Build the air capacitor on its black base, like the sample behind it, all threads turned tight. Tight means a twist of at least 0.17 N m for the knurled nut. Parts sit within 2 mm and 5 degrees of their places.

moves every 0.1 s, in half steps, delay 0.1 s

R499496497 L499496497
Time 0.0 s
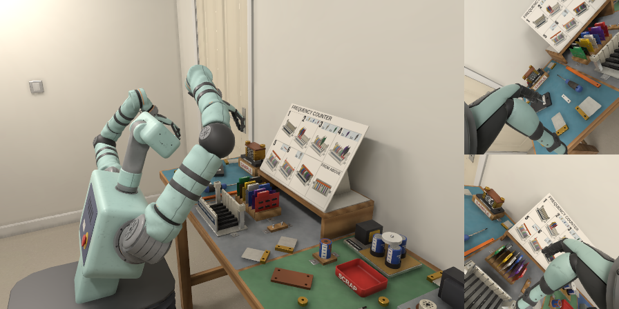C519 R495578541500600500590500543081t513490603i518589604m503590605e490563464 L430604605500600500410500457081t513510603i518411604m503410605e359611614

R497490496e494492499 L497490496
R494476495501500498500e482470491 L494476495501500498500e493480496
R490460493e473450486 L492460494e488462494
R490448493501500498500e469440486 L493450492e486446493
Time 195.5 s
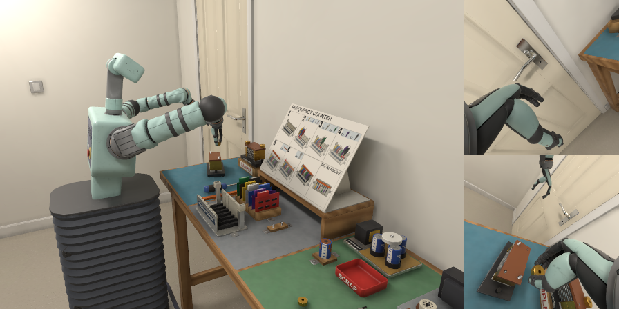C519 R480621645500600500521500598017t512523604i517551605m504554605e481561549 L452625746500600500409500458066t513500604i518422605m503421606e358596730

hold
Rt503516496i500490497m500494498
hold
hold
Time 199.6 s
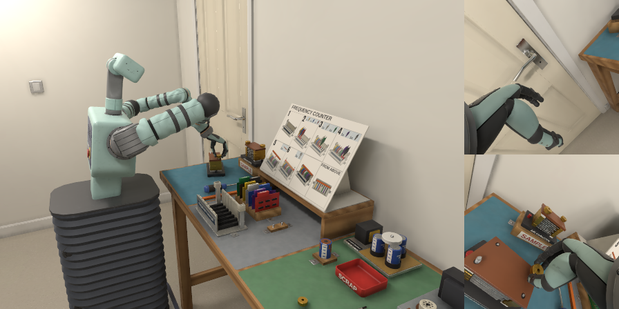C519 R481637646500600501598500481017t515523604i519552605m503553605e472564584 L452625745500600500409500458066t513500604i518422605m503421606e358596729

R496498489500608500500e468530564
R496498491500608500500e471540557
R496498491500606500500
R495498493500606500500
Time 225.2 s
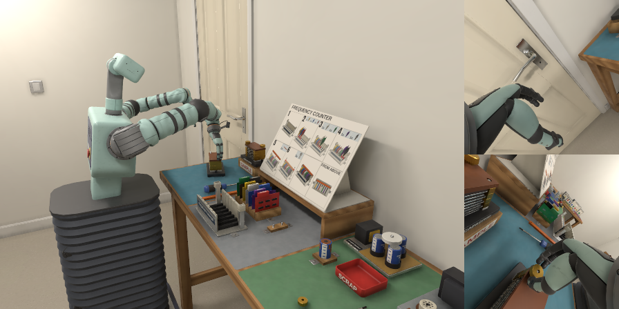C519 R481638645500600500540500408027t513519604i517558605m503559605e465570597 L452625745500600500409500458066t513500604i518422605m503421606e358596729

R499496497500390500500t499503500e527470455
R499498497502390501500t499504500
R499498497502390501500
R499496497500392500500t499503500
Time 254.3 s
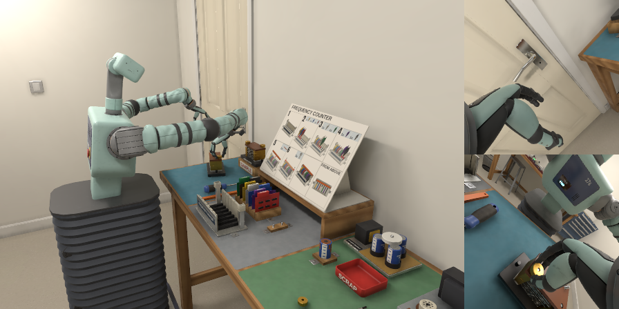C519 R481638646500600500401500487017t509524604i518554605m504554605e476592585 L452625745500600500409500458066t513500604i518422605m503421606e358595729

R497496496502528501500t509523492
hold
R498496499
R498496499500502500500t511523491i499487495
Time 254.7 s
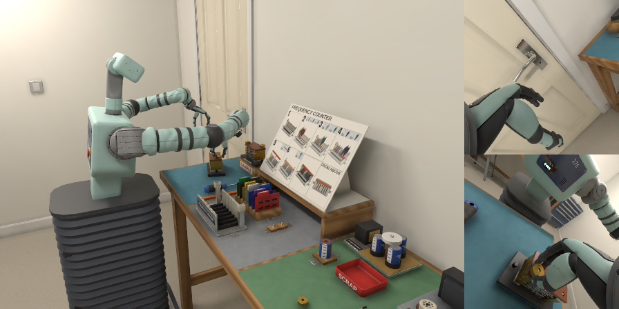C519 R481638646500600500400500503017t508524604i518553605m503554605e478594581 L452625745500600500409500458066t513500604i518422605m503421606e358595729

hold
hold
R496496498500520500500
R496496498500536500500
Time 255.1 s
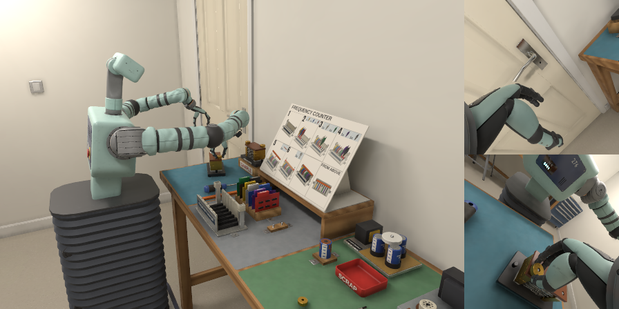C519 R481638646500600500400500506017t510524604i519554605m503553605e479595580 L452625745500600500409500458066t513500604i518422605m503421606e358595729

R497496496500526500500
Rt511523491i498486495
hold
hold
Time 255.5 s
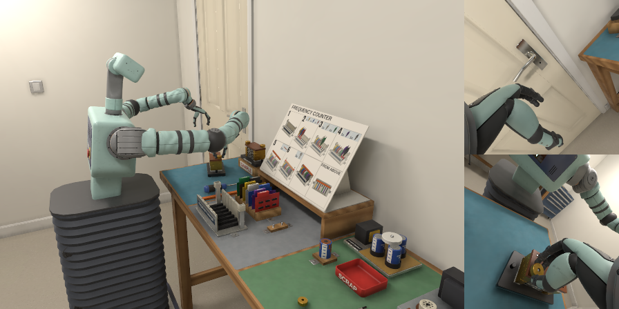C519 R481638646500600500402500520017t510524604i519553605m503553605e480597577 L452625745500600500409500458066t513500604i518422605m503421606e358595729

R497496496500520500500e503524486
R497496496500538500500
R499496497502528501500
Rt512524491
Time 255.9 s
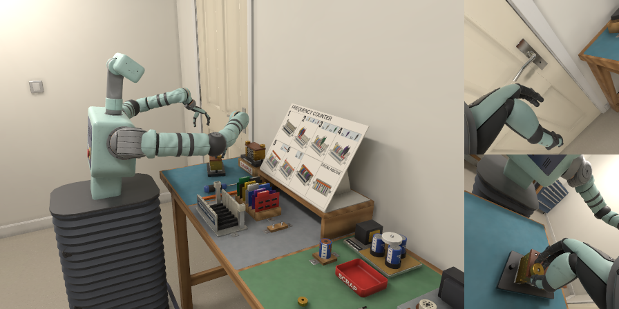C519 R481638646500600500407500536017t510524604i519553605m503553605e481602572 L452625745500600500409500458066t513500604i518422605m503421606e358596729

hold
hold
R498498499501520498500t505522492
R500498500501536498500t499519493
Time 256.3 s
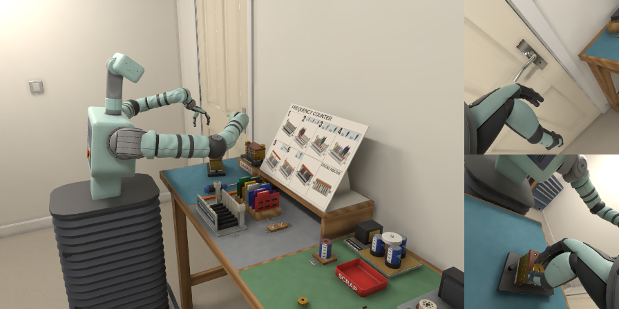C519 R481638646500600500408500539011t523529603i519552605m503554605e481604570 L452625745500600500409500458066t513500604i518422605m503421606e358596729

R503496499500528500500t492514494
Rt492509496i499489496m501491497
hold
Ri499490496
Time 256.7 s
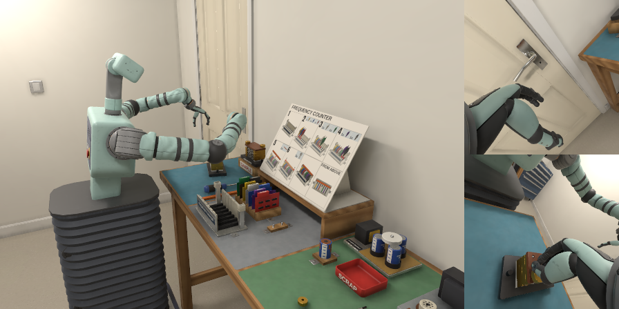C519 R481638646500600500415500553000t522541599i517547603m503551605e481606568 L452625745500600500409500458066t513500604i518422605m503421606e358596729

Rt493507497i499490496m500491497
Rt494508497i500489496m500491497
Rm500491497
Rt494509496m501490496
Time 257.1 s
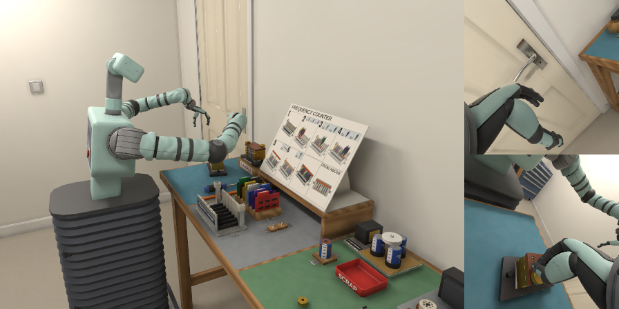C519 R481638646500600500415500553000t522541599i517546604m503550605e482606568 L452625745500600500409500458066t513500604i518422605m503421606e358596729

Rt494510496i499489495
R500498496t494509496
R496498494t493504499i498493497m501493497
R493496492t493500500i499495498m501495498
R492492494t493498502i499496499m500496499
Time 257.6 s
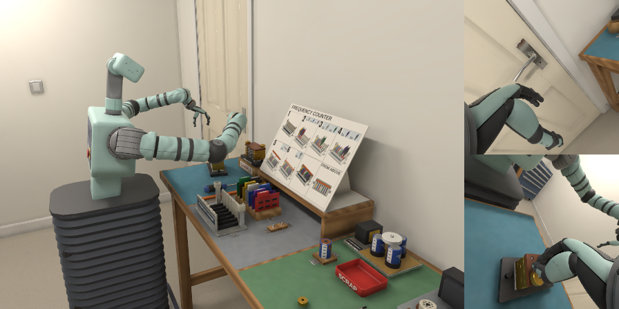C519 R481638646500600500415500553000t520541600i517546604m503548605e482606567 L452625745500600500409500458066t513500604i518422605m503421606e358596729

R492488494t494497502i500497499
R494484495t495497502i500497499m500499500
R496478496t496498501m500499500
R497482496
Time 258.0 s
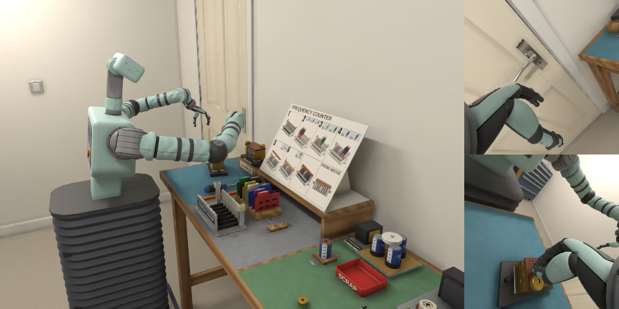C519 R479636646500600500415500553000t515536603i517546604m504545604e482605567 L452625745500600500409500458066t513500604i518422605m503421606e358596729

Rt498499500i500498500
Rt498499502i500499501m500498501
Rt499500502i500498501m500497501
Rt499501501i500496500
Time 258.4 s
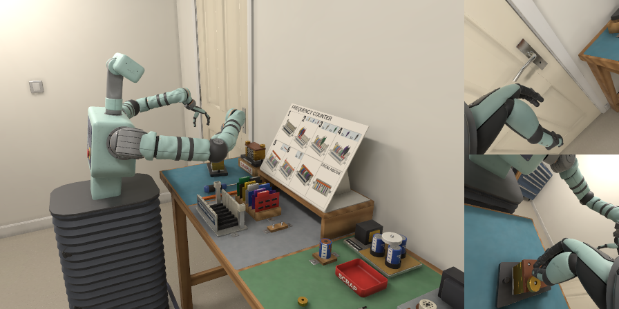C519 R479634646500600500415500553000t513534604i517546605m503544605e482604567 L452625745500600500409500458066t513500604i518422605m503421606e358596729

Rt500502499i500498499
Rt500506498i500496499m500498499
Ri500496499m500498499
Rt500505499
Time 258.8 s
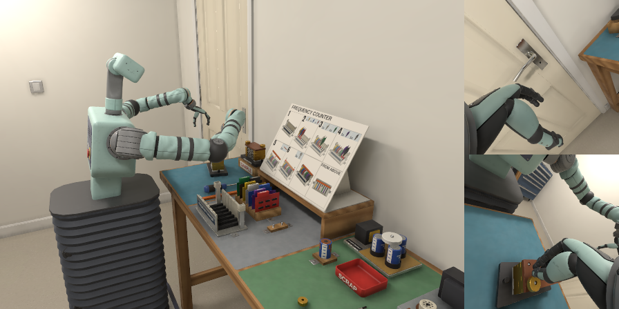C519 R479634646500600500415500553000t513536604i518544606m503542605e482604567 L452625745500600500409500458066t513500604i518422605m503421606e358596729

Rt500502499i500499499m500501500
Rt500493501i500507501m500509501
Rt500483500i501517501m500515501
Rt500480500i500518500m500517500
Ri500514499m500514499
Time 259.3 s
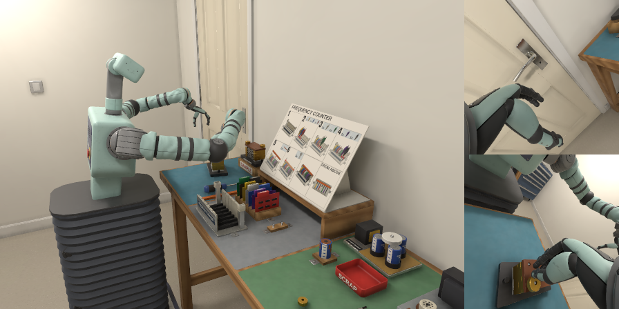C519 R479634646500600500415500553013t512527605i518553606m503552606e482604567 L452625745500600500409500458066t513500604i518422605m503421606e358596729

hold
Rm500505500
hold
hold
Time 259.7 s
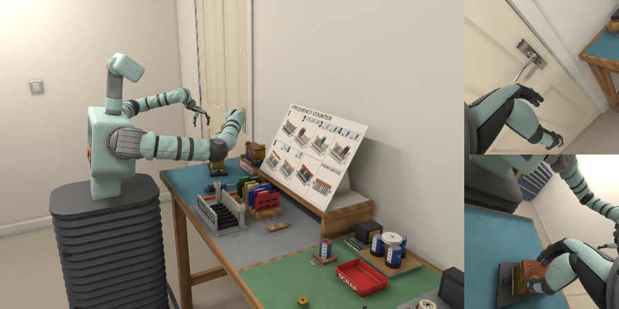C519 R479634646500600500415500553036t512515604i518564605m503564605e482604567 L452625745500600500409500458066t513500604i518422605m503421606e358596729

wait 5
R501496498
hold
hold
hold
R501498498500488500500t500503500i500499500m500499500
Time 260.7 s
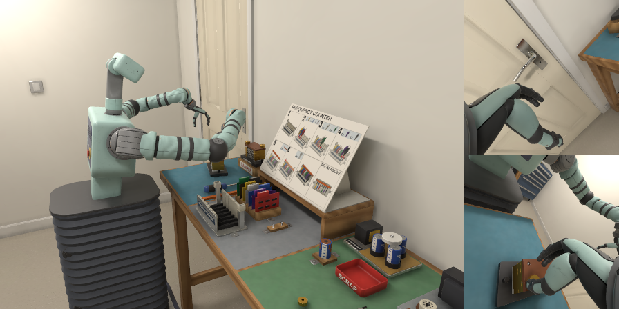C519 R480634646500600500415500553036t512515604i518564605m503564605e482604567 L452625745500600500409500458066t513500604i518422605m503421606e358596729

R505498498500474500500t501505500i500497500m500498500
R507498499500460500500t500502500i500499500m500499500
R508500502500448500500t500504500i500497500m500498500
R510500503500442500500t500499500i500499500
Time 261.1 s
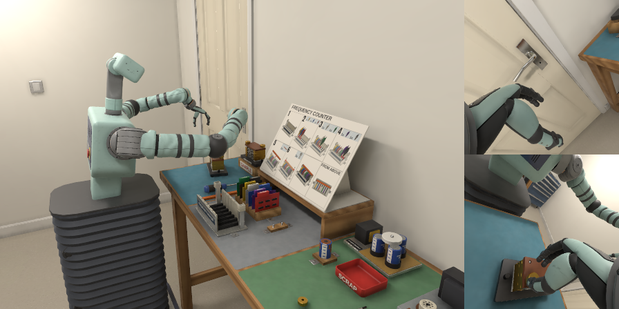C519 R481635646500600500405500532031t513518604i518562605m503562605e480597575 L452625745500600500409500458066t513500604i518422605m503421606e358596729

R511500501501442498500
R509506500501442498500
R505510498501446498500
R501508498501458498500
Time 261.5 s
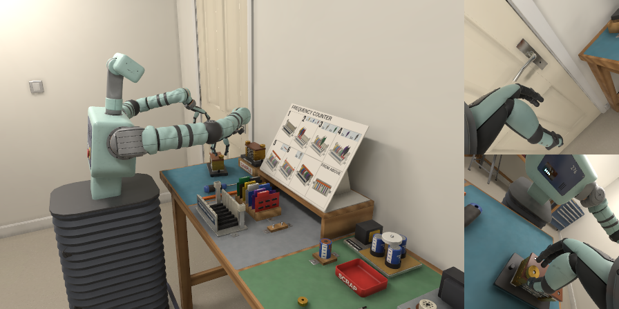C519 R484636647499600500401499489031t513518604i518561605m503561605e473589590 L452625745500600500409500458066t513500604i518422605m503421606e358596729

R497508496501472498500
R496504494500484500500
hold
hold
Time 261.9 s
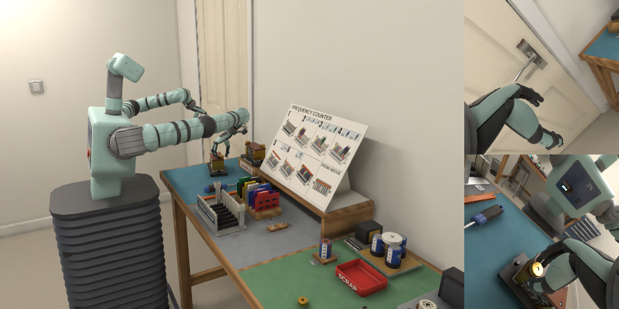C519 R484638647500600500404500471031t513518604i518561605m503561605e470588595 L452625745500600500409500458066t513500604i518422605m503421606e358596729

R496498496
hold
hold
hold
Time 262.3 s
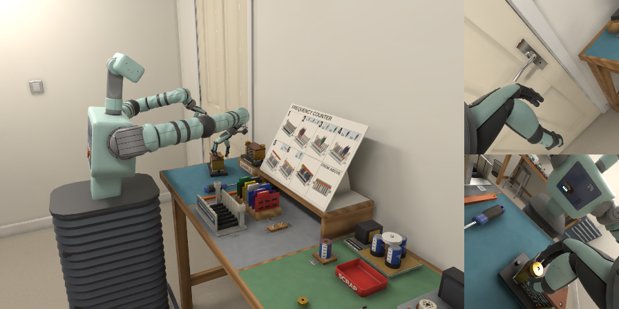C519 R484638648500600500404500471031t513518604i518561605m503561605e469588595 L452625745500600500409500458066t513500604i518422605m503421606e358596729

hold
R495498493
R496498491
hold
hold
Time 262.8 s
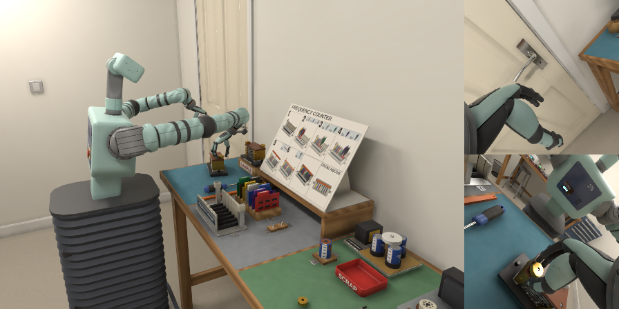C519 R484638647500600500404500471031t513518604i518561605m503561605e470588594 L452625745500600500409500458066t513500604i518422605m503421606e358596729

R496498496
hold
Rt500505500i500495500m500495500
hold
Ri500495500m500495500
R496496494500502500500t500504500i500495500m500495500
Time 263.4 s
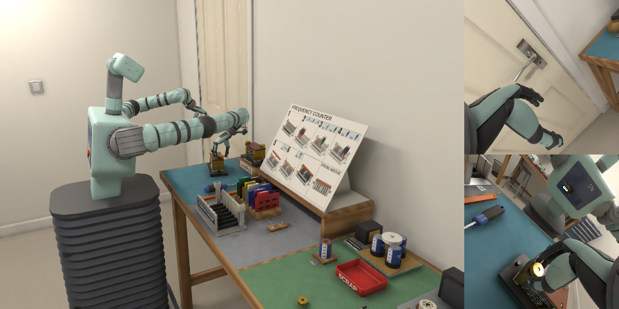C519 R484638647500600500404500471023t513521604i518557605m503557605e470588594 L452625745500600500409500458066t513500604i518422605m503421606e358596729

Rt500504500i499500500m500495500
R497498496t500499500m500497500
Rt501508498i500493498m500498499
Rt502516495i500487496m500495497
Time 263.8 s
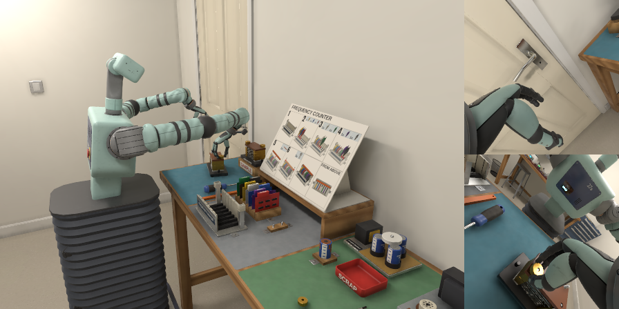C519 R484638647500600500404499471021t513522605i517557606m503554606e470588594 L452625745500600500409500458066t513500604i518422605m503421606e358596729

R498498495501508498500t501517495i500487496
R498498495501522498500i499487496m501494498
R498496495500536500500t501517495i499486496m501494498
R497496496502548501500t503518494
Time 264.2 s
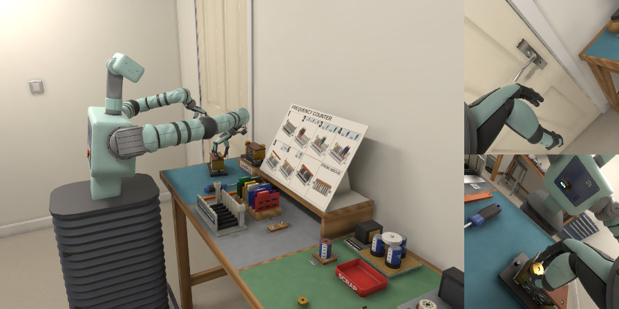C519 R484638647501600500402500482018t511524604i518555605m503554605e474590589 L452625745500600500409500458066t513500604i518422605m503421606e358596729

R497498496502556501500t505520493i498484495m500492497
R500498496502558501500t506523492i498483494
R499496497500546500500t508523491i498484494e515536461
R499496497500522500500t509522492m501491497
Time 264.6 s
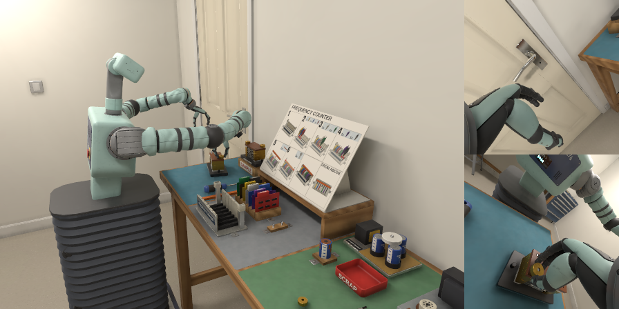C519 R484638647500600500402500522017t508525604i519554605m503554605e480597577 L452625745500600500409500458066t513500604i518422605m503421606e358596729

Rm501491496
R500496500t511522492
hold
Rt512523491
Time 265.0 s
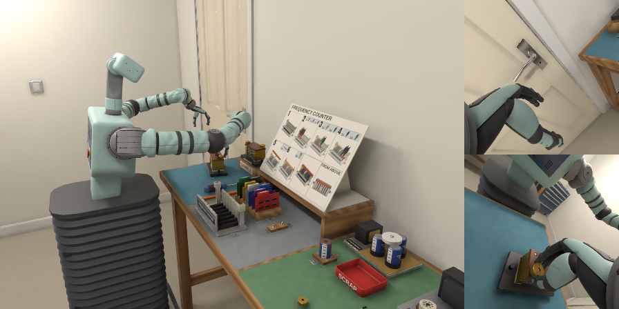C519 R484638647500600500404500527016t508525604i519554605m504554605e480598577 L452625745500600500409500458066t513500604i518422605m503421606e358596729

R501496498500512500500
R501496498500530500500
R499496497502532501500
R499496497502518501500t513522491
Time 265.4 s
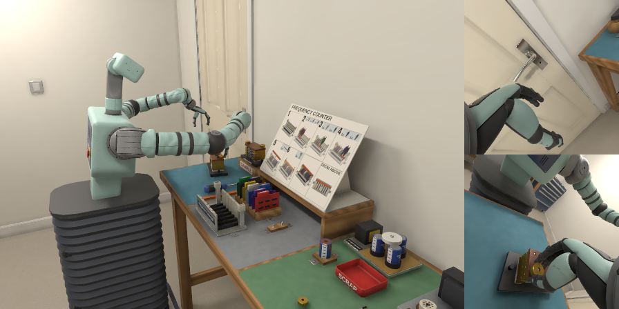C519 R484638647500600500408500539016t508525604i519554605m504554605e481601572 L452625745500600500409500458066t513500604i518422605m503421606e358596729

hold
hold
R500498500501520498500
R501498498501536498500t513523491m500490496
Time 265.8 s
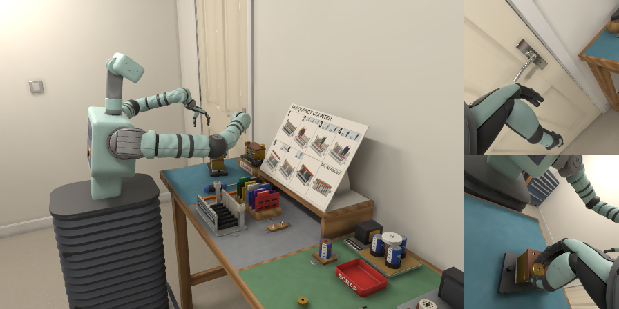C519 R484638647500600500411500545017t510525604i519554605m504554605e481603570 L452625745500600500409500458066t513500604i518422605m503421606e358596729

R500496496500528500500
hold
hold
hold
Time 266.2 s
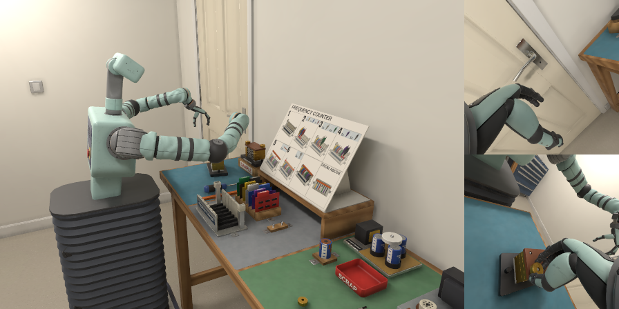C519 R484638647500600500419500558017t514525604i519555605m503553605e482605567 L452625745500600500409500458066t513500604i518422605m503421606e358596729

R501498498500520500500t508526489i498481492
R501498498500536500500t508528487i498479491m500490496
R502496496500528500500t508529487
Rt504527488
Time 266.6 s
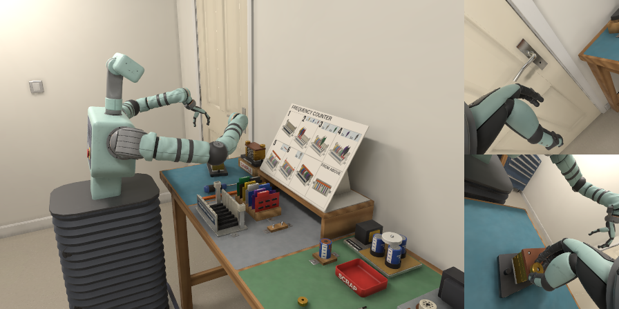C519 R484638647500600500429500570014t520527603i519553605m503554605e482608564 L452625745500600500409500458066t513500604i518422605m503421606e358596729

Rt499523490m501489495
Rt492514494i498483493m502489496
Rt492507497
R502494492t492500501i500489496m501495499
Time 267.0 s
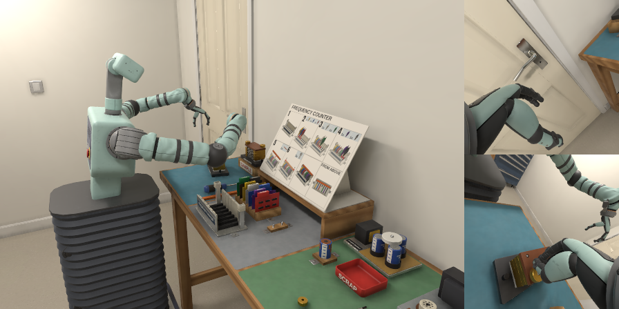C519 R483638648500600500430500572000t523547596i516548604m503548603e482608564 L452625746500600500409500458066t513500604i518422605m503421606e358596729

R496494491t493495503i502492497m500497499
R493492492t492492504i502494498m500498499
R490490493t491493504i501495499m500497500
R491484496t492494504i501497500m500498500
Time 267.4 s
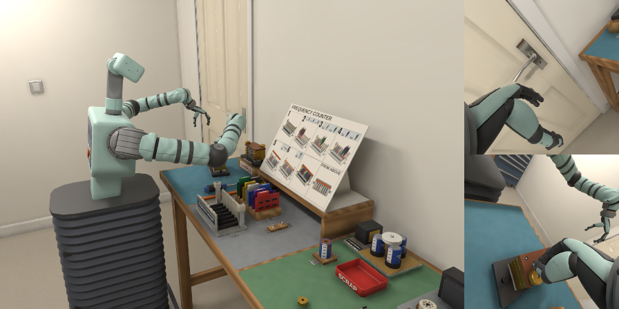C519 R483638647500600500431500572000t521542599i517546604m503548604e482608563 L452625745500600500409500458066t513500604i518422605m503421606e358596729

R495478497t493493503i501498500m500499500
R499480497m500499500
Ri500497499m500499500
Rt497495502i500500501m500500501
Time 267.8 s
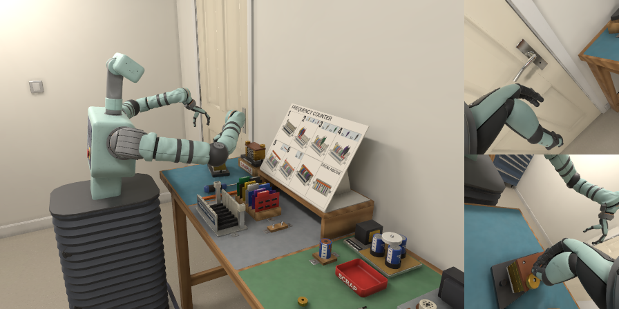C519 R482634647500600500431500572000t515535602i518546604m503546604e483606563 L452625745500600500409500458066t513500604i518422605m503421606e358596729

Rt498499502i500498501m500496501
R497496496
Rt500494501i500506500m500507500
Rt500488500i500513500m500513499
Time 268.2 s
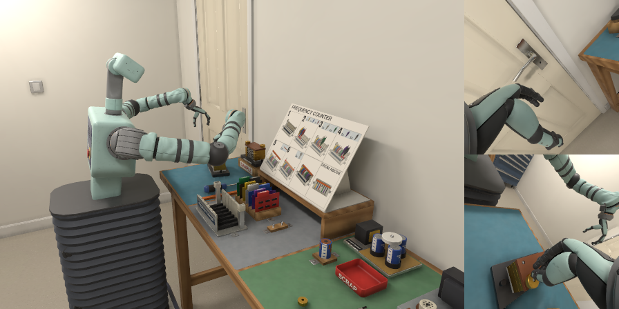C519 R482634647500600500430500572000t513533604i518544605m503543606e483606563 L452625745500600500409500458066t513500604i518422605m503421606e358596729

Rt500483500i500518500m500515500
Rt500485500i500516500m500515500
Rm500511500
Rm500507500
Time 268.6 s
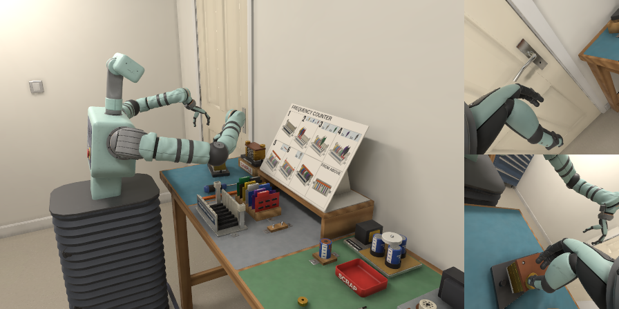C519 R482634647500600500430500572033t513517605i518563605m503561605e483606563 L452625745500600500409500458066t513500604i518422605m503421606e358596729

hold
hold
Rt500499500
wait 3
R500490496
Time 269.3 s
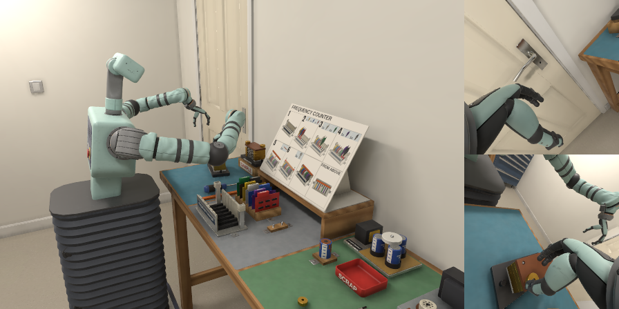C519 R482634647500600500430500572040t513513605i518566605m503565605e483606563 L452625745500600500409500458066t513500604i518422605m503421606e358596729

R500470491500496500500
R504452479500486500500
R514450449500464500500
R523456422500446500500
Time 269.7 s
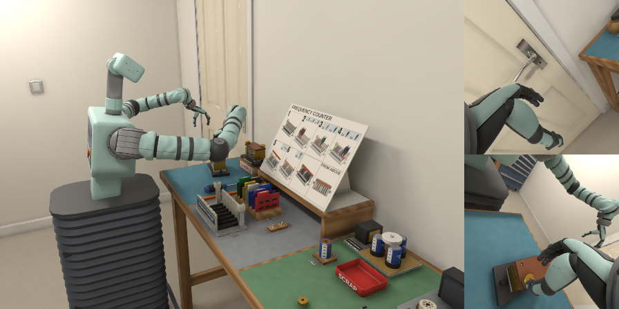C519 R484626641500600500421500562040t513513605i518566605m503565605e484600561 L452625745500600500409500458066t513500604i518422605m503421606e358596729

R528468409500436500500
R528476404500432500500
R528480404499432502500
R528480404497432501500
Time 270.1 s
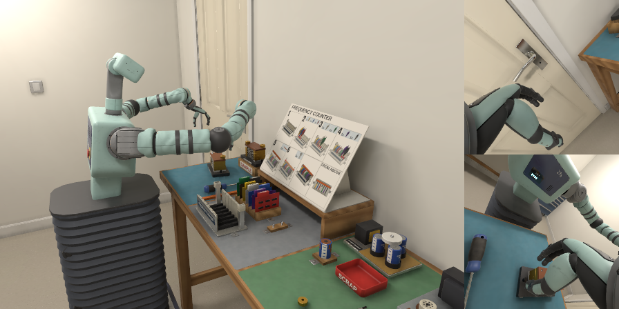C519 R490621622500600501401500517040t513513605i518566605m503566605e486587554 L452625745500600500409500458066t513500604i518422605m503421606e358596729

R529480403498432499500
R529480403498432499500
R529480403498430499500
R528482404498430499500
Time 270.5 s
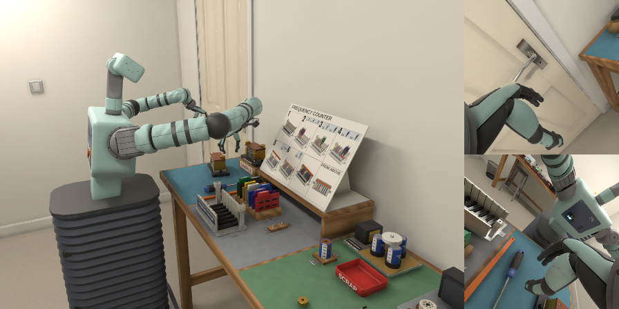C519 R497617601500600501406501466040t513513605i518566605m503566605e484572548 L452625745500600500409500458066t513500604i518422605m503421606e358596729

R528482404498432499500
R527482411497438501500
R521484428497450501500
R513490451498466499500
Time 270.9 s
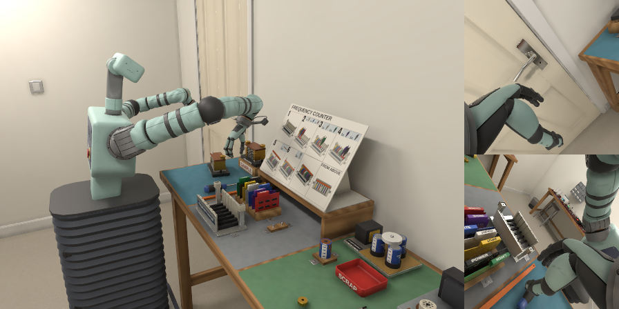C519 R503614583499600501430500429040t513513605i518566605m503566605e480558541 L452625745500600500409500458066t513500604i518422605m503421606e358596729

R506494474498482499500
hold
hold
hold
